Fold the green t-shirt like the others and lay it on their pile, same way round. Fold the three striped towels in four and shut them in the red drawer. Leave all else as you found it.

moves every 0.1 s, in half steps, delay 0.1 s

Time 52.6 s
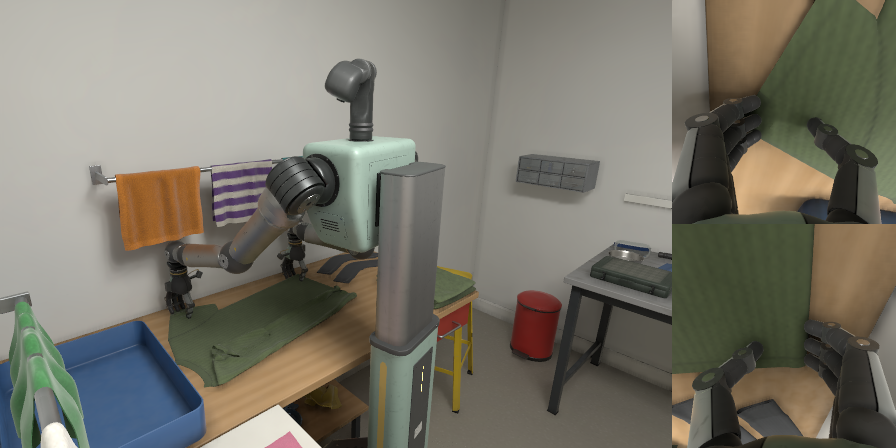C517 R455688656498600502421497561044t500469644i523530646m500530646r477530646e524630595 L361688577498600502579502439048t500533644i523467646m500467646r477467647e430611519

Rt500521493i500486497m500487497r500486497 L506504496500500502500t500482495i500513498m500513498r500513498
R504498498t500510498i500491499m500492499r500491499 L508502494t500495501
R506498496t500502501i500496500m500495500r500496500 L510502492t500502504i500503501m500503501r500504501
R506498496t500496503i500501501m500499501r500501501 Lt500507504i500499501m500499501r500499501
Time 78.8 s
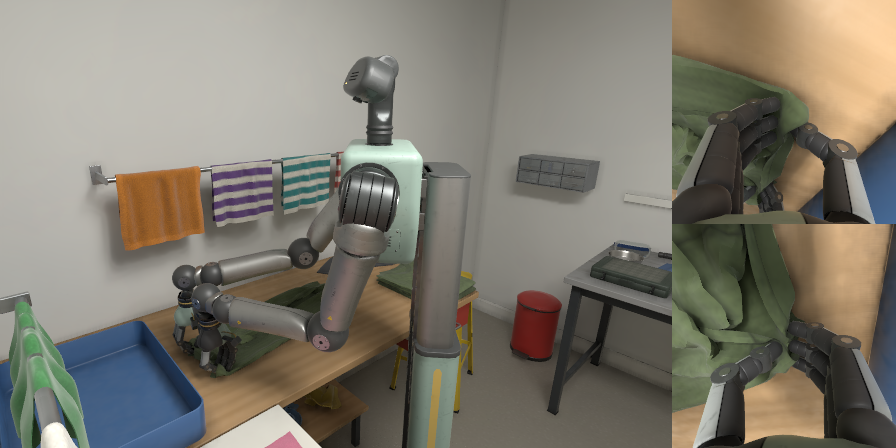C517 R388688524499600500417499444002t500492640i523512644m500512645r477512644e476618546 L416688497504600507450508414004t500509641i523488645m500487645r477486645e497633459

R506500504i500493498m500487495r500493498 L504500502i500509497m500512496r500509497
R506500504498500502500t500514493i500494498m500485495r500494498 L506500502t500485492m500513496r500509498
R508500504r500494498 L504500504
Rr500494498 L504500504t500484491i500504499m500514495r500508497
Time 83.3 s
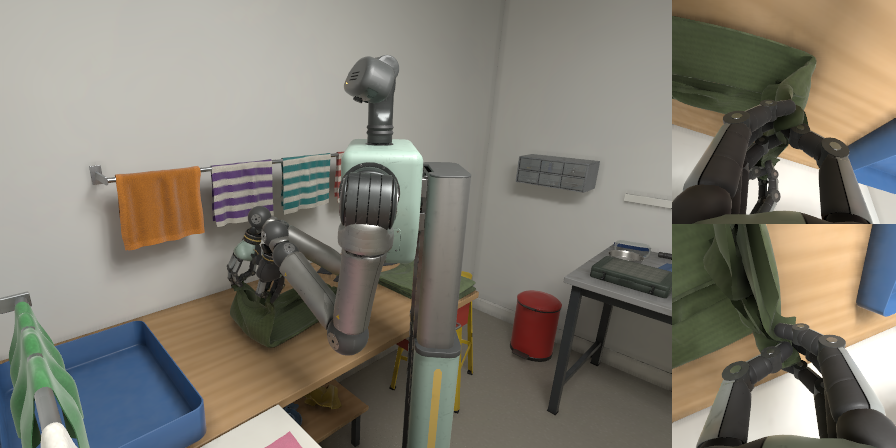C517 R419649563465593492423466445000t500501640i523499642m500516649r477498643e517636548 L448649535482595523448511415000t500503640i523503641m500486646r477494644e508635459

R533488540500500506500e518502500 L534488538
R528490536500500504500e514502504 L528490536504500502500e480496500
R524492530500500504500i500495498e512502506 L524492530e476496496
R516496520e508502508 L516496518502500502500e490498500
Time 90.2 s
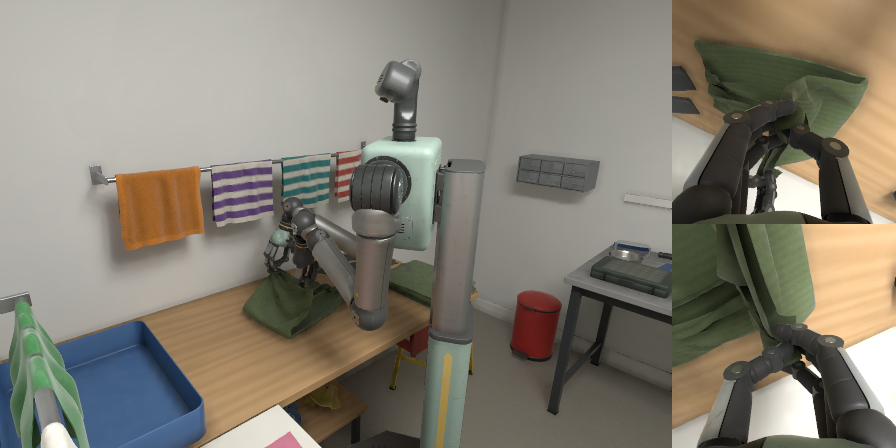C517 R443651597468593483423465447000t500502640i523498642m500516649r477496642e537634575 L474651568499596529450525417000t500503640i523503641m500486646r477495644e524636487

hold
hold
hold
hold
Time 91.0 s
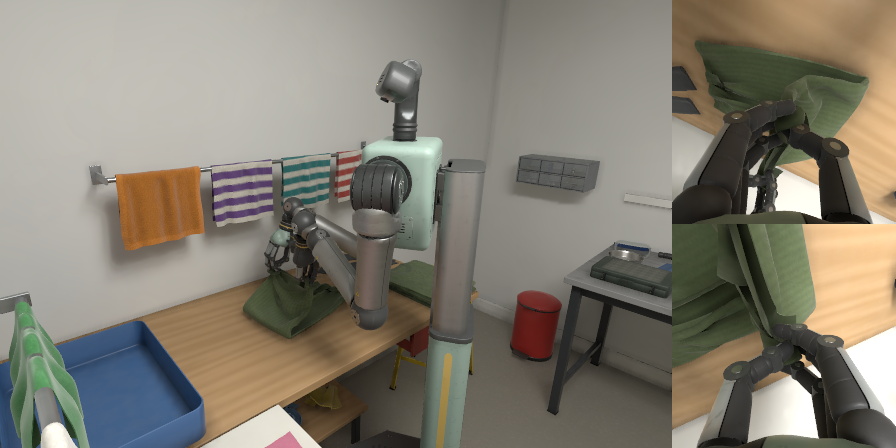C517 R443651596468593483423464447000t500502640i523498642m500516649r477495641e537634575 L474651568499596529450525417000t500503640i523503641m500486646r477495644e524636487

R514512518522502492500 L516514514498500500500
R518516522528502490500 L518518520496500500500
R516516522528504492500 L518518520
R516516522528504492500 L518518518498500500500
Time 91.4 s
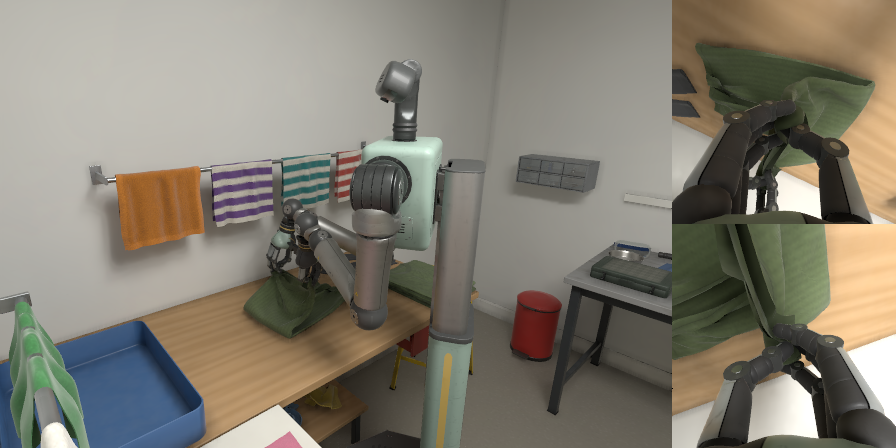C517 R445654599474596496420476444000t500502640i523497642m500516649r477495641e541635586 L477653571499596528450523417000t500503640i523503641m500486646r477495644e523636487

R516516520524502492500i500495498 L516516514498500500500
R510510512516502494500 L510510508
hold
hold
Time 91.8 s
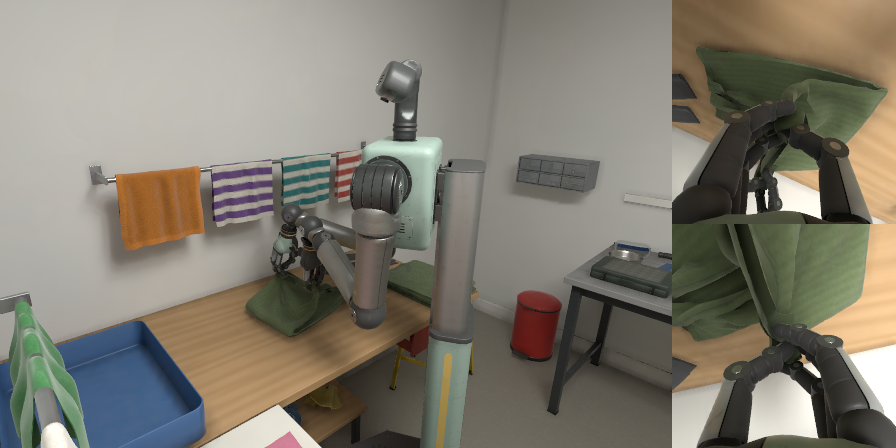C517 R449657604480597513418490444000t500502640i523497642m500516649r477493641e544634600 L480657575499596526450522416000t500503640i523503641m500486646r477494644e523636487

hold
hold
hold
R498498496 L498498492 B500499499
R494498492 L496498488498498500500 B499498498
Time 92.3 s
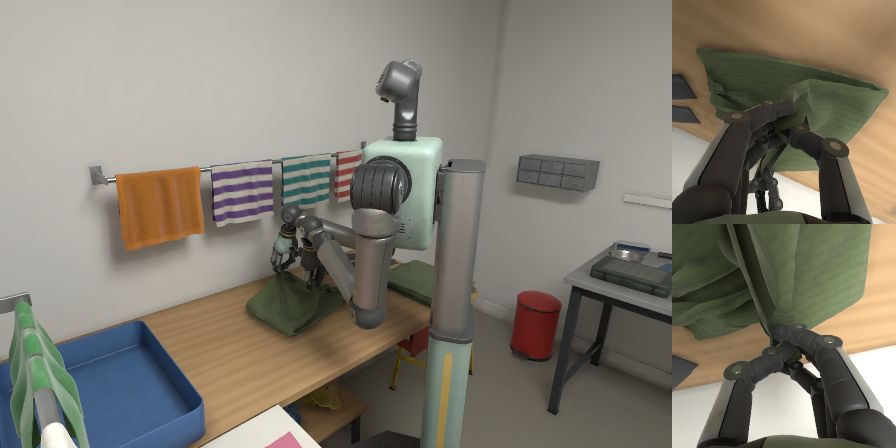C517 R449657604480597513418491444000t500502640i523497642m500516649r477493640e544634601 L480657575499596526450522417000t500503640i523503641m500486646r477494644e523636487

R490498488500498500500i500495497 L494498486 B498496497
R486498484 L490498482500498500500 B497495496
R482498478502496502500 L488498478 B496493494
R480498474 L486500476500496500500 B496492493
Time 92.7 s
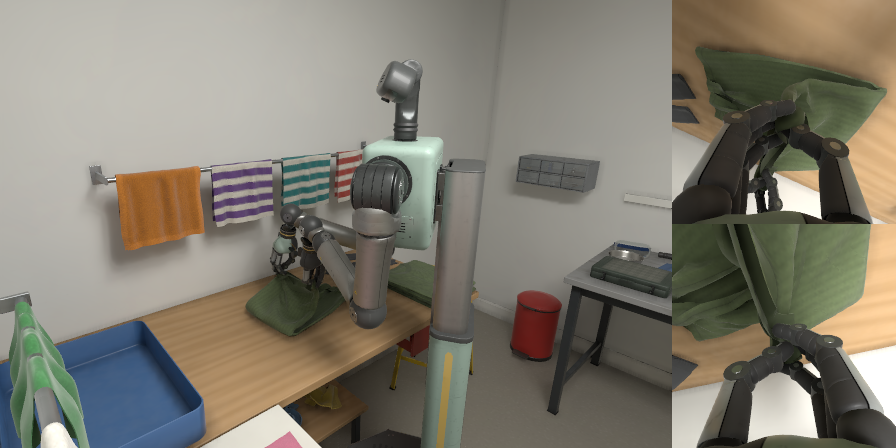C517 R448657604480597513418491444000t500502640i523497642m500516649r477493640e543634601 L479657575499597526450522416000t500503640i523503641m500486646r477494644e524636488

R478498472500496500500 L482500472 B495491492
R474498468500496500500 L478500468500496500500 B495490491
R472498464500496502500 L476498464500494500500 B494489491
R470498462500496502500 L476498462 B494488490
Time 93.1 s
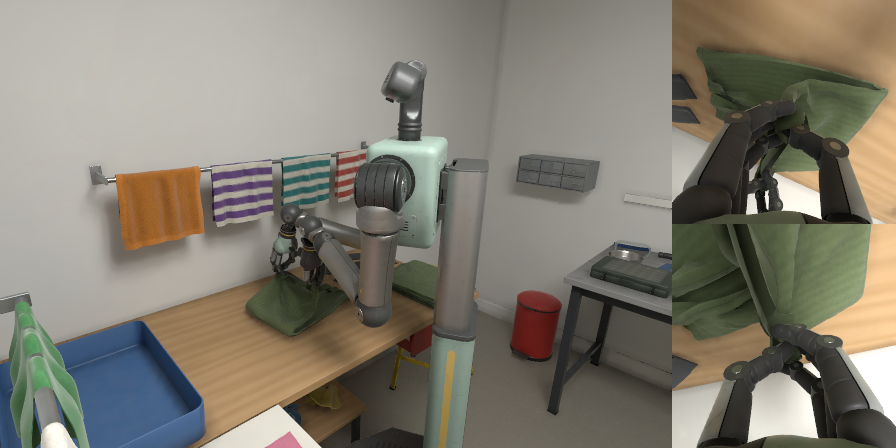C517 R448657604480597513418491443000t500502640i523497642m500516649r477493640e544633604 L480657575500596526450523417000t500503640i523503641m500486646r477494644e527636491

R467498458500496500500 L474498462498496502500 B493487489
R465498458500494500500 L471500460498494502500 B493486488
R463498456500494502500 L469500458500494500500 B492486488
R465498456502496502500 L471498458500494500500 B492486488
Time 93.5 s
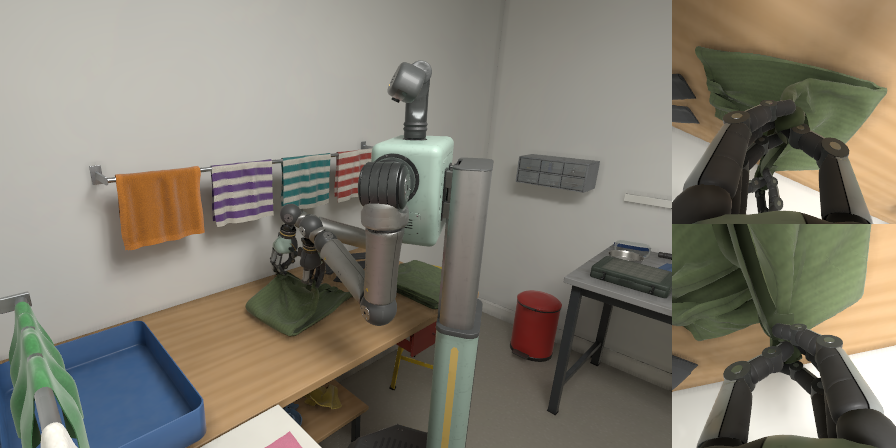C517 R448657604480597513418491443000t500502640i523497642m500516649r477493640e544631606 L479657575499597526450522416000t500503640i523503641m500486646r477494644e531636494

R463498454502494500500 L471498458500494500500 B492485488
R463498456500494500500 L471498458500494500500 B493486488
R463498456500496502500 L469498458 B493486488
R465498458500496502500 L471498460498496502500 B493486488
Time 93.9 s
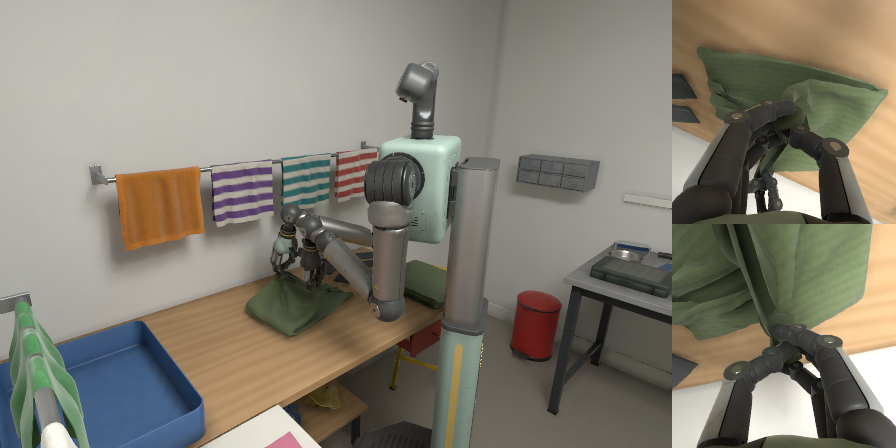C517 R448657604480597513418491443000t500502640i523497642m500516649r477493640e545628608 L480657575499596527450523416000t500503640i523503641m500486646r477494644e537636499

R467498458500494502500 L473498460498494502500 B493487488
R470498462500494500500 L474498462 B493488489
R470498462 L476498464500496500500e496500494 B494488490
R472496466502496502500 L478498466500494500500e494502494 B495489491
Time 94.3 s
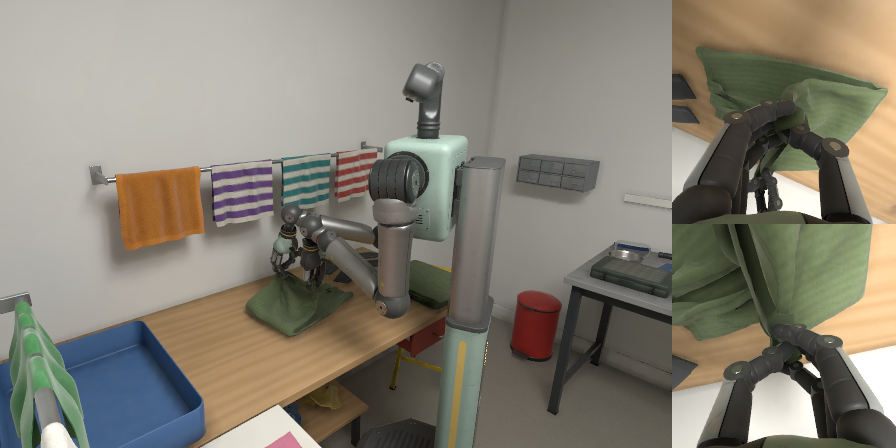C517 R449657604480597513418491443000t500502640i523497642m500516649r477493640e546626609 L480657575499597526450522417000t500503640i523503641m500486646r477494644e542637504

R476498470502496502500 L480500470 B495490492
R478498474500496502500 L482500474500496500500 B495491492
R482498476 L486496476 B496493493
R486498482500498500500 L488496480498498502500 B497494495
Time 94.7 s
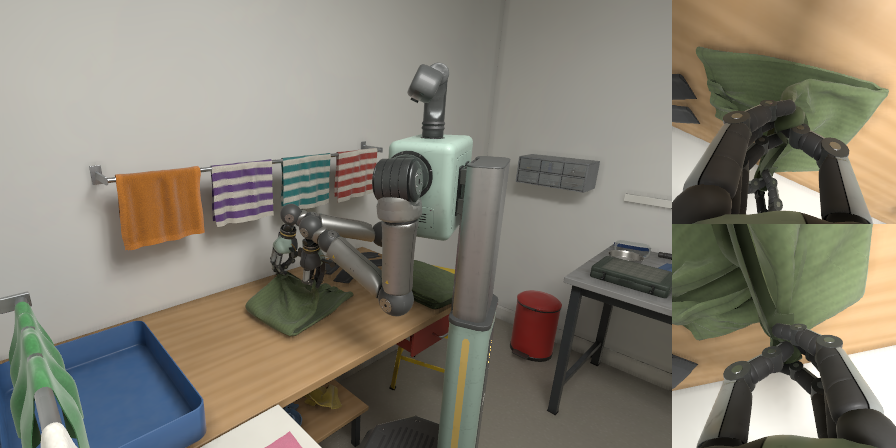C517 R448657604480597513418491443000t500502640i523497642m500516649r477493640e547623610 L480657575500596527450523416000t500503640i523503641m500486646r477494644e545637507

R488498484 L490498484498498502500 B498495496
R490498490 L492500486 B498497497
R496498496502498502500 L498498492500498500500 B499499499
hold
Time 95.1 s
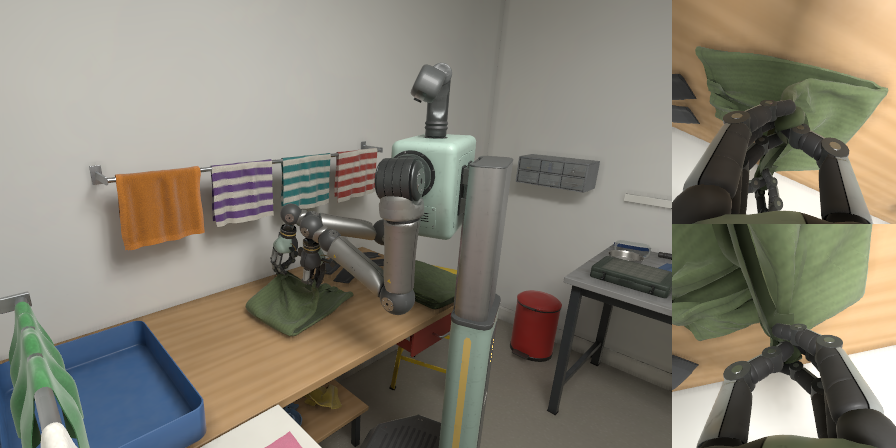C517 R448657604480597513418491444000t500502640i523497642m500516649r477493640e547621610 L480657575499597526449522416000t500503640i523503641m500486646r477494644e546637509

L502498496
R500500500500500500500
hold
hold
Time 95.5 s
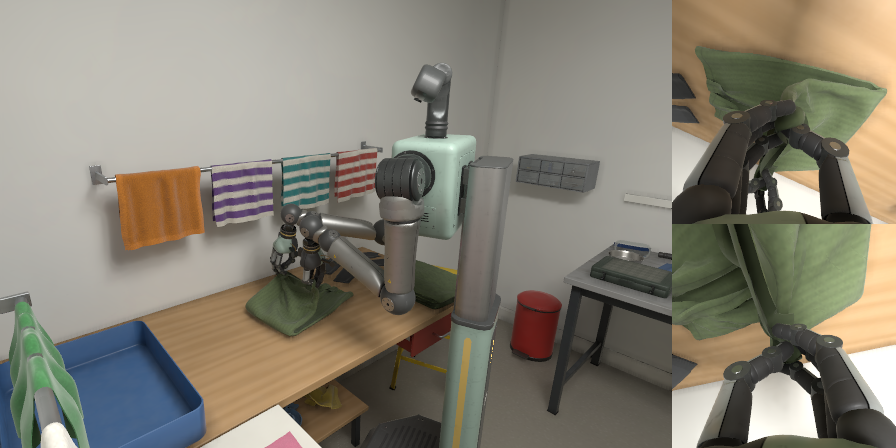C517 R448657604480597513418491443000t500502640i523497642m500516649r477493640e547621610 L480657575499597526450522416000t500503640i523503641m500486646r477494644e546637509

hold
R502498500500500500500 L502498500
hold
hold
R506502508500500498500 L508502504498500500500
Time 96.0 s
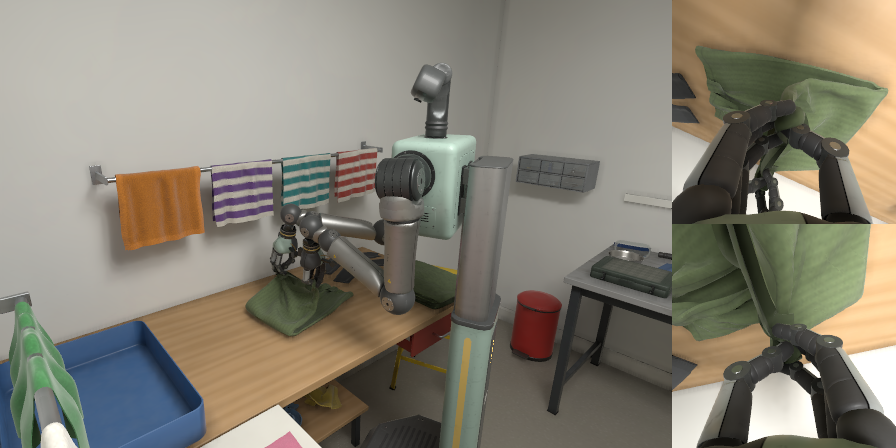C517 R448657604480597513418491443000t500502640i523497642m500516649r477493640e547621609 L480657575499597526450522416000t500503640i523503641m500486646r477494644e546637509

R512506516498500496500 L516506512496500498500
R516512524494500492500 L522512520494500496500
R518514530494500490500 L526514526492500496500
R520518534494500490500 L528520530490500496500
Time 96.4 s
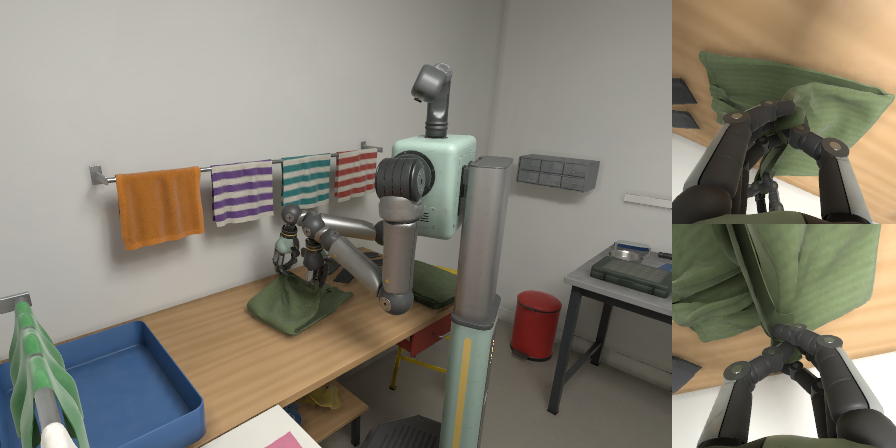C517 R451659607485598509418492444000t500502640i523497642m500516649r477493640e548622609 L483659579501597523450520416000t500503640i523503641m500486646r477494644e545637509

R524524538494500488500 L532524532488500494500
R527528542492498486500 L534528536488500494500
R529530544492498486500 L537532540490500494500
R529532544494500488500 L537534540492500494500
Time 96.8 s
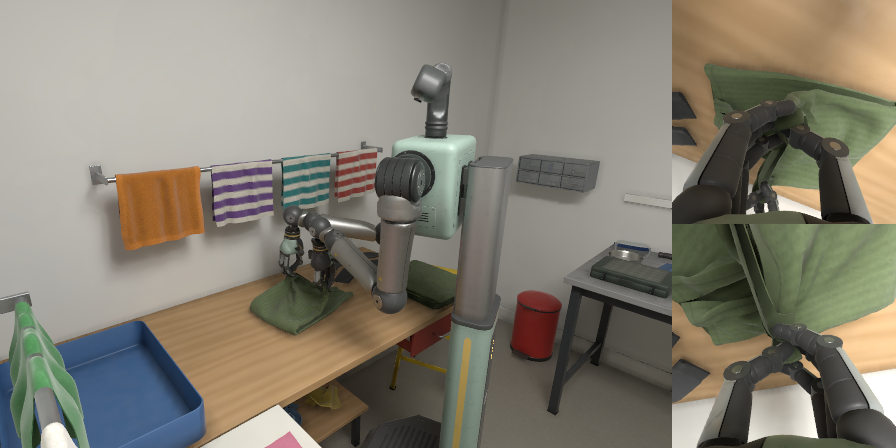C517 R456665615494600503418497444000t500502640i523497642m500516649r477493640e549623609 L490665586504599514451515414000t500503640i523503641m500486646r477494644e540637510

R529532544496500490500 L536534538492500494500
R529532542498500494500 L532534536
R527532540 L528534534
R524530534500500500500 L526532528
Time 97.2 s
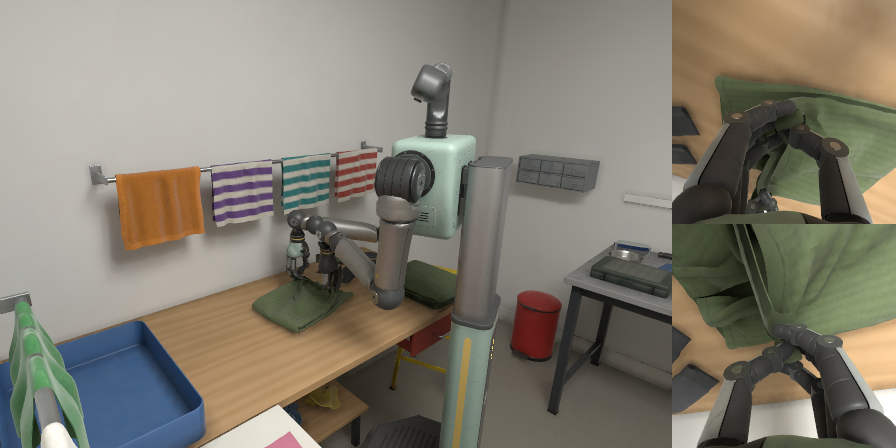C517 R463673624500600500417500444000t500502640i523497642m500516649r477493640e551624610 L497673595507599510451512414000t500502640i523503641m500486646r477494644e539636514

R520526528 L524526522
R512516518 L516516512
L506506502
R500498504
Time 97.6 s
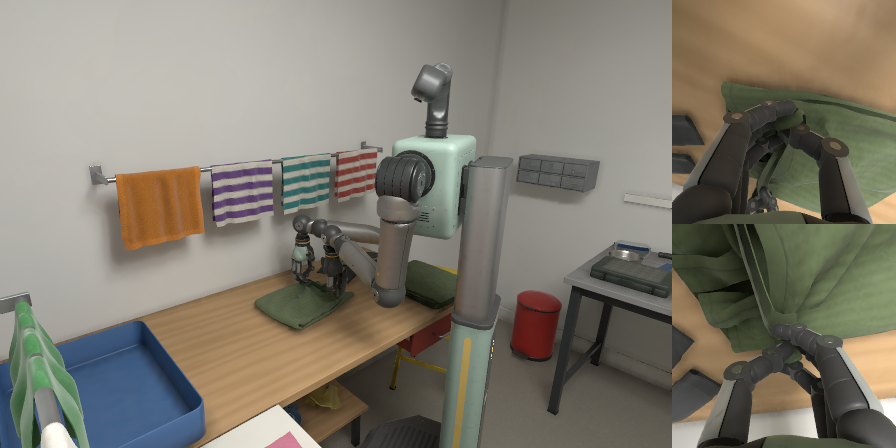C517 R467678629500600499417500444000t500502640i523497642m500516649r477493640e555626611 L500677600507599510451512414000t500502640i523503641m500486646r477494644e540636516

hold
hold
L504500496
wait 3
L502500496498500500500
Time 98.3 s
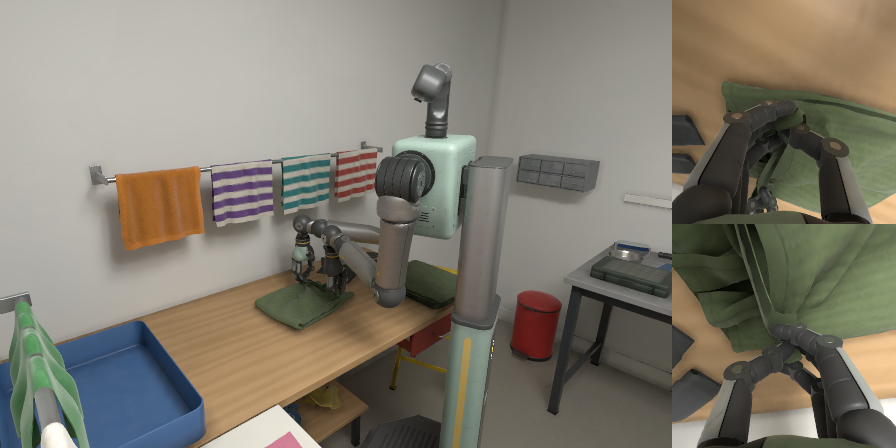C517 R467678629500600499417500444000t500502640i523497642m500516649r477493640e555627611 L500677600507599510451513414000t500502640i523503641m500486646r477494644e540636516

hold
hold
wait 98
R500502506502500500500 L508506500500500500500
R504508512504500498500 L512512504
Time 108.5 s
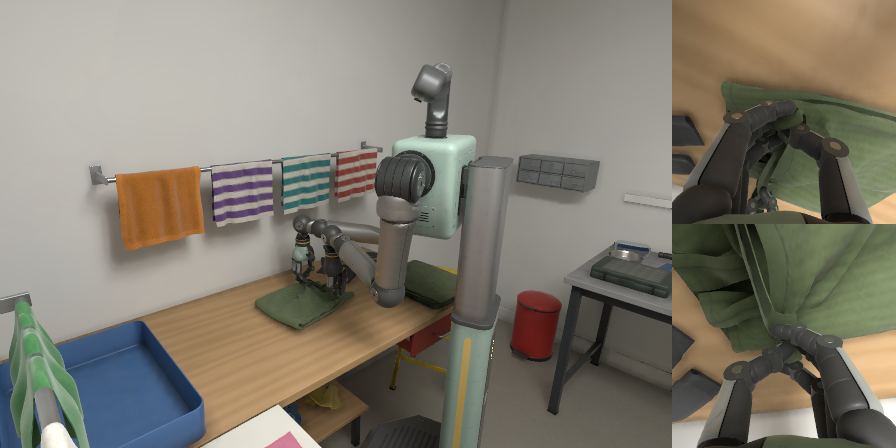C517 R467678629500600499417500444000t500502640i523497642m500516649r477493640e555627611 L500677600507599510451512414000t500502640i523503641m500486646r477494644e540636516

R506510516504500496500 L514512506
R504508516504500496500 L512512506500500502500
R504508514504500498500 L512512506
R504508514504500498500t500516490 L514512504t500483490
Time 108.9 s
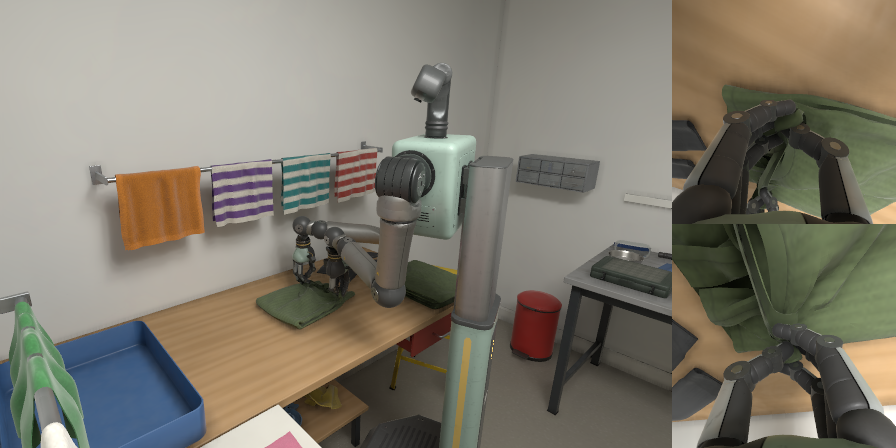C517 R468680632503600502417504444000t500502640i523497642m500516649r477493640e555626613 L503680602506599510450512414000t500502640i523503641m500486646r477494644e540636517

R506506512t500509495i500500499m500479492r500505502 L512508502t500489494i500497501m500514495r500505498
R504500512t500498501i500505502m500486495r500510504 L508504502500498500500t500501501i500490504m500507498r500499501
R506498510t500486505i500513504m500494497r500517506 L508500502t500514504i500482505m500499500r500491502
R506498508t500488505i500509504m500491497r500513505 L508498504t500512505i500488505m500502500r500494503
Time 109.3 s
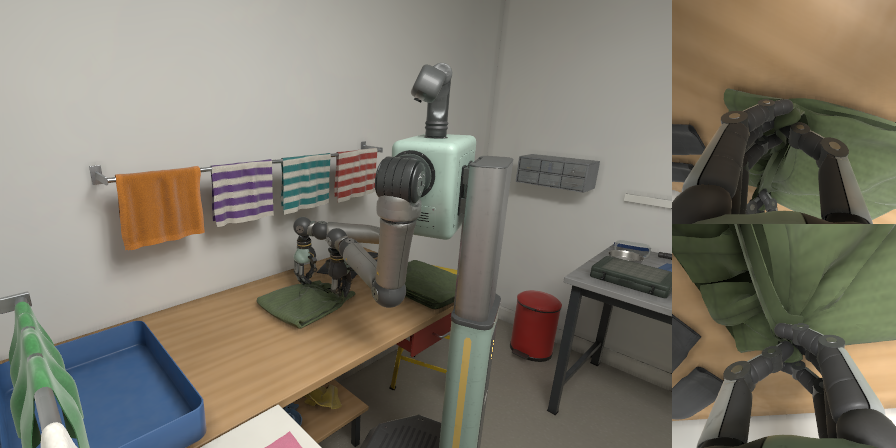C517 R469681634504600503417505444000t500501640i523500644m500516650r477498642e556626614 L505681604506599510451512414000t500503641i523498643m500486647r477493645e540636517

R508498508t500485505i500512503m500494497r500514504 L506498504t500516504i500489503m500498500r500491502
R508498506t500490503m500495498 L504498504t500511503i500497501m500499500r500497501
R508498506t500488501m500502498 L504498504t500513501i500495500m500496500r500496500
R508498508t500492500i500506500m500507500r500505500 L506498506t500514501i500493500m500493500r500494500
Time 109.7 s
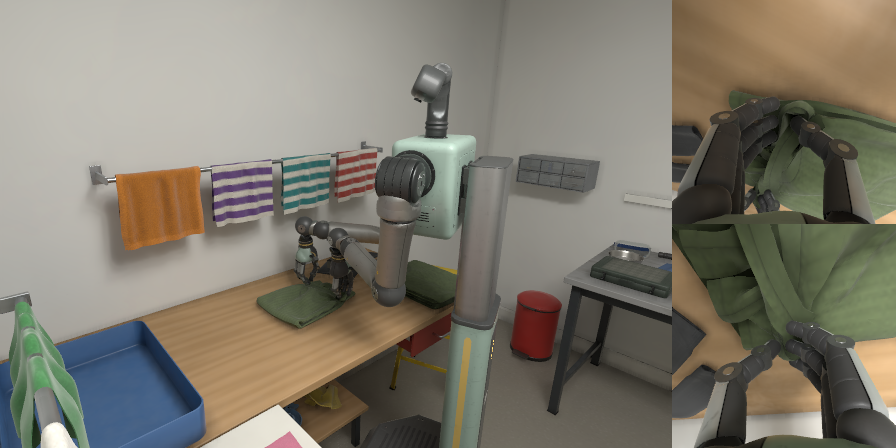C517 R471681636504600503417505444005t500486646i523512647m500509646r477513647e557627615 L506681605506599510451512414015t500518645i523486647m500485647r477485647e540635517

R514500516t500493499i500508499m500512500r500507499 Lt500516500i500490500m500490500r500491500
R518502524t500493499i500510499m500513501r500510499 Lt500517499i500488500m500489500r500489500
R522502530t500491500i500511500m500513501r500511500 Lt500516498i500489500m500489500r500489500
R524502532t500489499i500512500m500513500r500511500 Lt500512498
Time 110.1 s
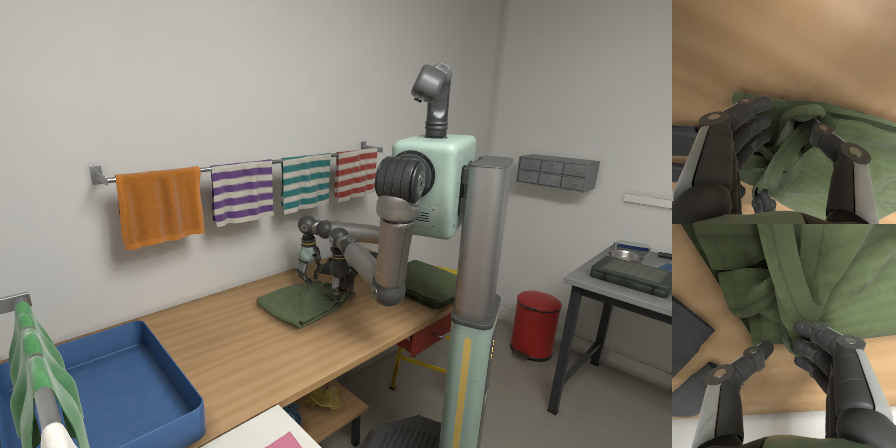C517 R474682640504600503417505444025t500477645i523521646m500520646r477521646e559628616 L506681606506599510451512414041t500534645i523475647m500475647r477475647e540635518

R526502534t500492500i500510500m500512500r500508500
R526500536i500508500m500509500 Lt500503499
R528500536i500505500m500506500 Lt500497500
R530500534i500501500m500501500 Lt500493501
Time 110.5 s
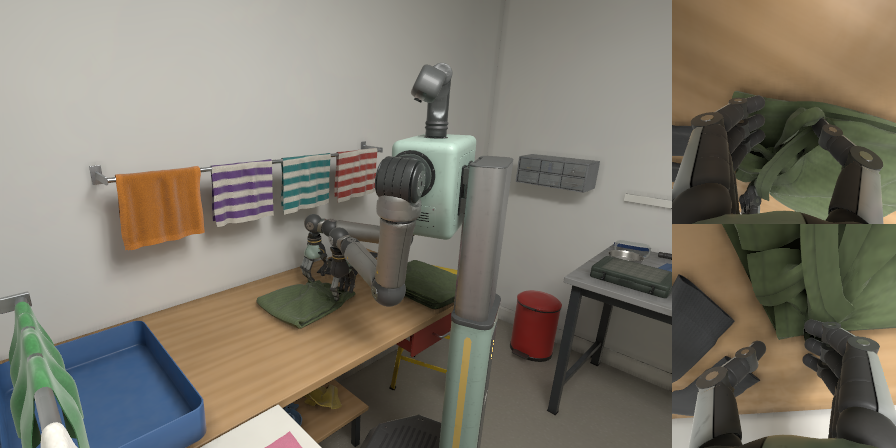C517 R480682648504600503417505444046t500469645i523532646m500533646r477530647e563629618 L506681605506599510451512414055t500542644i523470647m500469647r477470647e540635518

R530500534i500498500m500498500 Lt500491501
R528498530500502500500m500497500 Lt500492501
R528496526500508502500m500497500
R528490524502514504500
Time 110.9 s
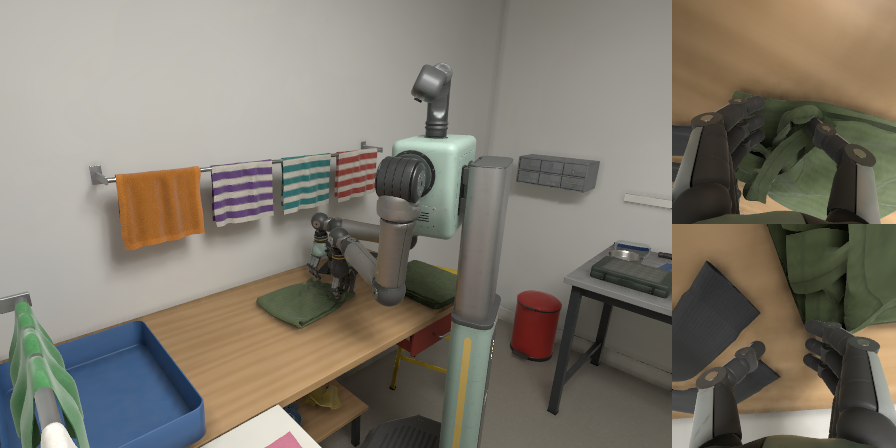C517 R486683655504600503417504445046t500469645i523532646m500532646r477530647e567631619 L506681606506599510451512414047t500534645i523470647m500469647r477469647e540635518

R530484520502518506500i500499500
R532478518500520506500
R532472516500520506500
R532466516502520506500
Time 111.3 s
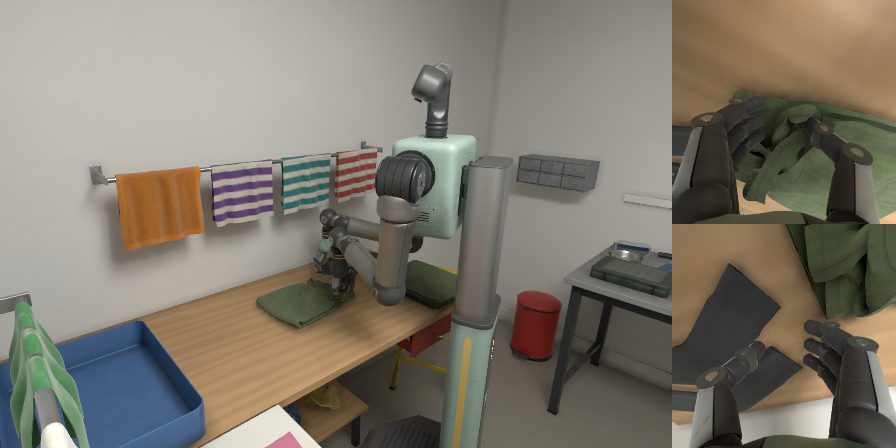C517 R493679660500600503410501457045t500469645i523531646m500531647r477530647e573633618 L506681606506599510451512414045t500532645i523470647m500469647r477469647e540635518

R534464514502520506500
R534464512502520506500
R534466510500520506500
R532466510500520506500e524504508
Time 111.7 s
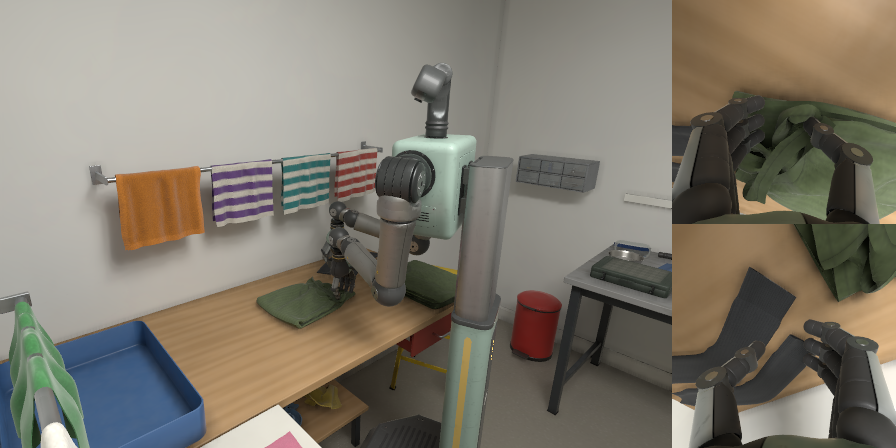C517 R500671663495600505404497471045t500469645i523531646m500531647r477530647e579634617 L506681606506599510451512414045t500532645i523470647m500469647r477469647e540635518

R532472510502522504500e526504510
R530478512502522506500e524504502
R532484510500528506500
R530488510498532504500
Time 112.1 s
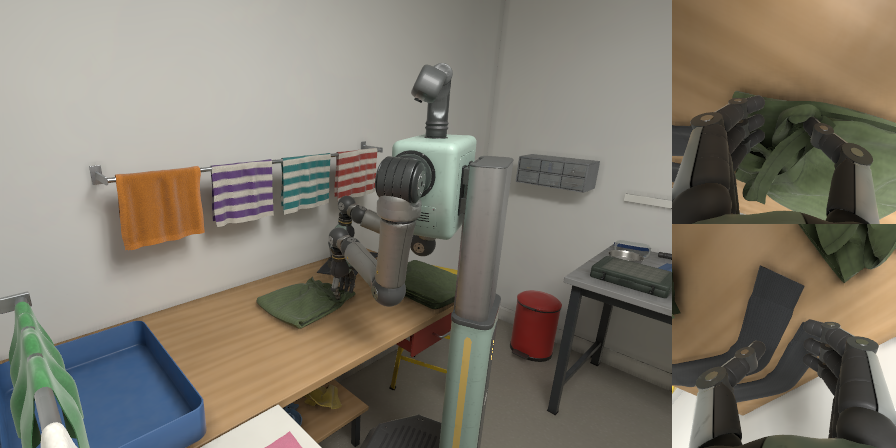C517 R507666666491599506401492488045t500469645i523531646m500531647r477530647e585636617 L506681606506599510451512414045t500532645i523470647m500469647r477469647e540635518

R530492508498534504500
R528492508498536504500
R528492508498536504500
R526492508498534504500
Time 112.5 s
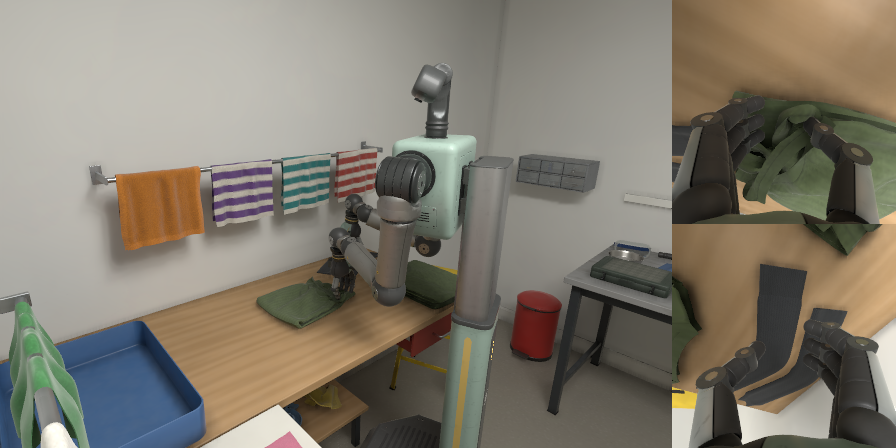C517 R513664668489599507402489515045t500469645i523531646m500531647r477530647e590636617 L506681606506599510451512414045t500532645i523470647m500469647r477469647e540635518

R526492508498532504500
R524492506498530504500
R522494504498530504500
R522496504498530504500
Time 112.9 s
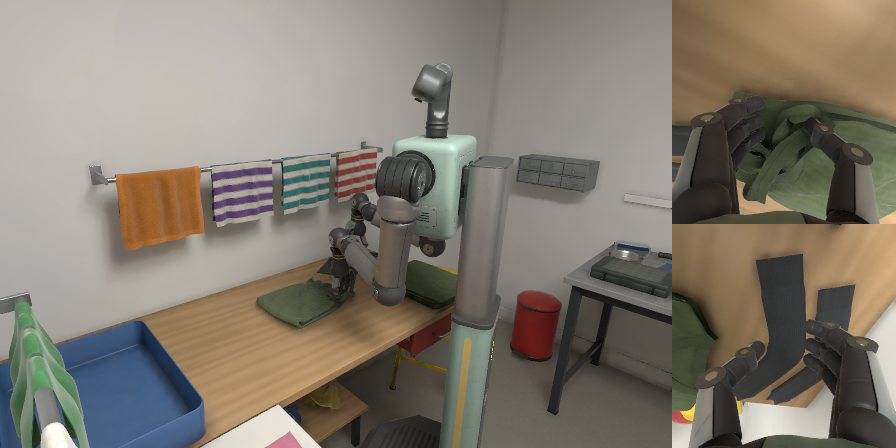C517 R519663670488599508409486538045t500469645i523531646m500531647r477530647e594636617 L506681606506599510451512414045t500532645i523470647m500469647r477469647e540635518

R522496504498528504500
R520494504498526504500
R518496502498524502500
R518498502498522502500
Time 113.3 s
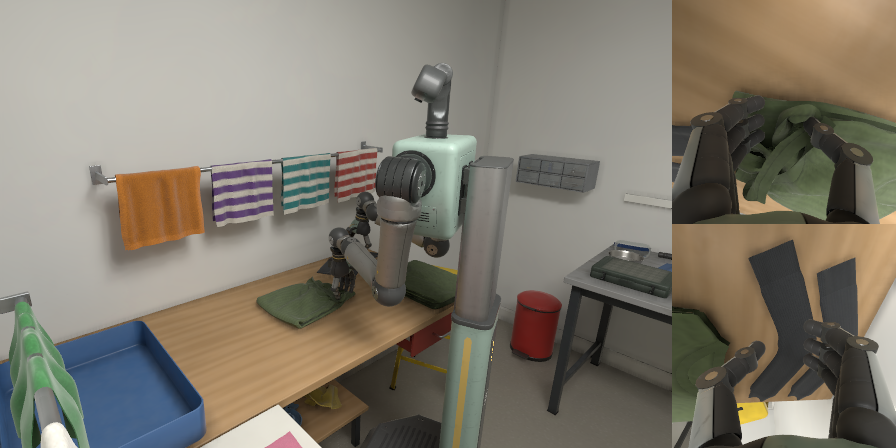C517 R523662671486599509420484557045t500469645i523531646m500531647r477530647e598636617 L506681606506599510451512414045t500532645i523470647m500469647r477469647e540635518

R516498502500522502500
R514496500500520502500
R514496500498518502500
R512498498498516502500
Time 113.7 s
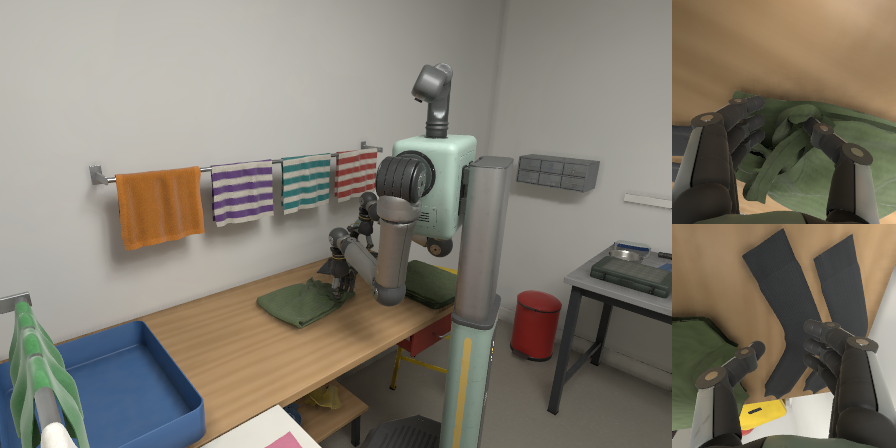C517 R527662672486599510430483569045t500469645i523531646m500531647r477530647e601636617 L506681606506599510451512414045t500532645i523470647m500469647r477469647e540635518

R506498498
R502498498
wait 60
R500498496
L500498496 B500500499
R498498496 B500501497
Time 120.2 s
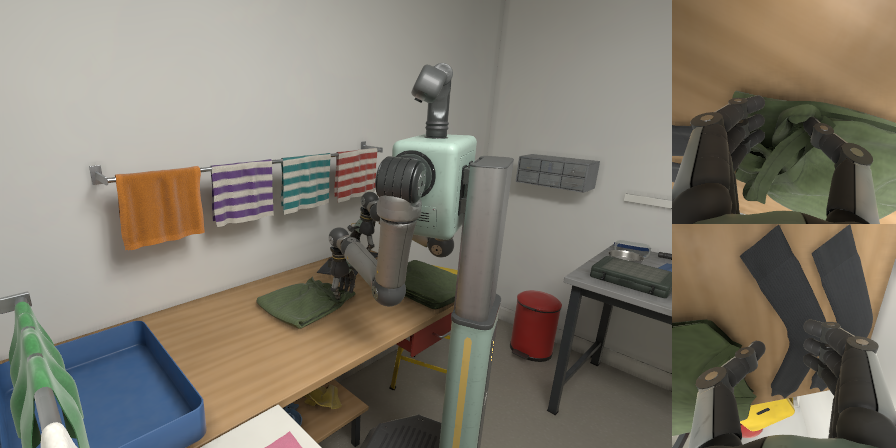C517 R528662672486599510434483573045t500469645i523531646m500531647r477530647e602636617 L506681606506599510451512414045t500532645i523470647m500469647r477469647e540635518

R494498494500498500500 L500498494502498500500 B501501495
R490496494 L498498492 B501502494
R488498494500496500500 L496500490500496500500 B501502492
R488498492 L496500490 B501502490
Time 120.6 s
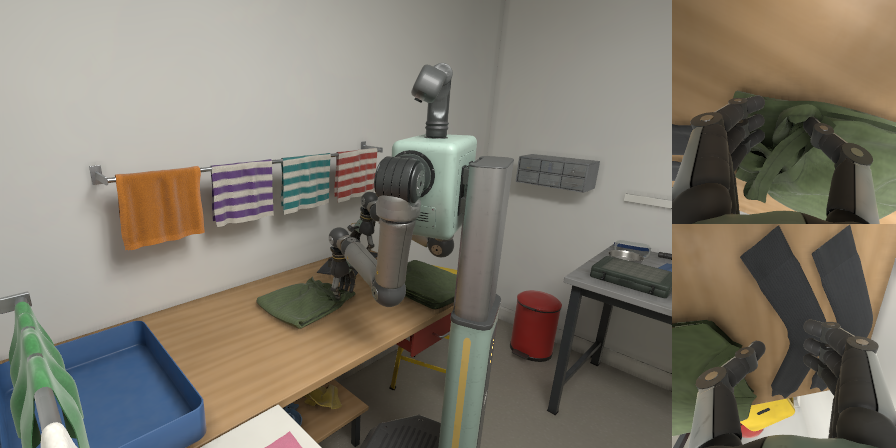C517 R527662672486599510434483573045t500469645i523531646m500531647r477530647e602636617 L506681606506599511451512414045t500532645i523470647m500469647r477469647e540636518

R488498490500496500500 L498498490500496500500 B501503489
R486498492500494500500 L498498488500494500500 B501504488
R482498490502494502500 L496500486500494500500 B502504486
R478498488502494502500 L494500484500494500500 B502504484
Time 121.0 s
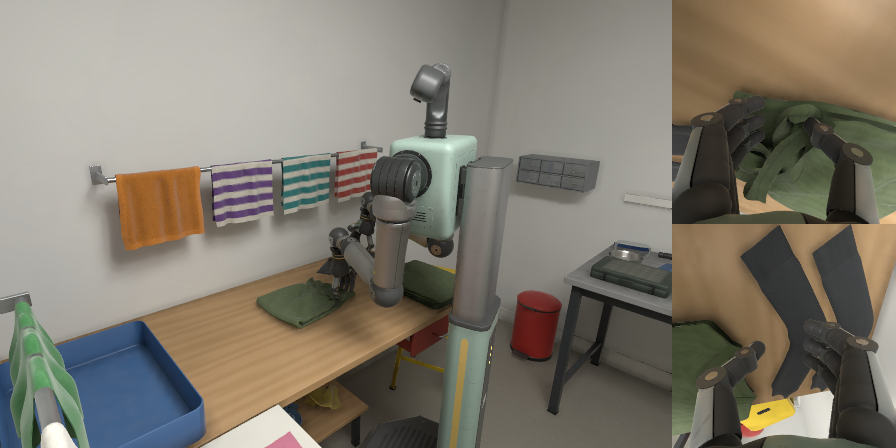C517 R528662672487599510434484573045t500469645i523531646m500531647r477530647e602636616 L506681605506599510451512414045t500532645i523470647m500469647r477469647e538636517

R476498490500494500500 L492498484500492500500 B502504483
R476498490500492500500 L492498484500492500500 B502504482
R478498488500492500500 L494498484500492500500 B502505481
R474498486500492500500 L494498484500492500500 B502505480
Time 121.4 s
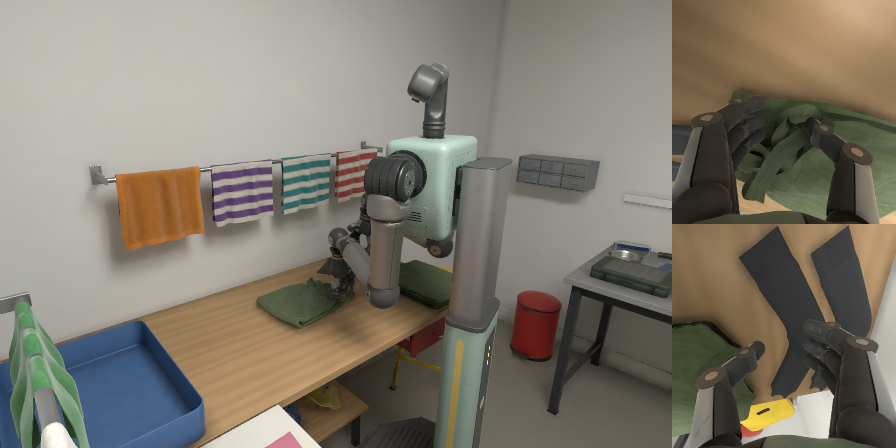C517 R527662672486598511434483573045t500469645i523531646m500531647r477530647e601636614 L506681605506599510451512414045t500532645i523470647m500469647r477469647e535636516

R472496486500492500500 L492500480500492500500 B502505479
R472498486500492500500 L490500480500492500500 B502506478
R472498486500490500500 L492498482500492500500 B503506478
R470498486500490500500 L492498480500490500500 B503506477
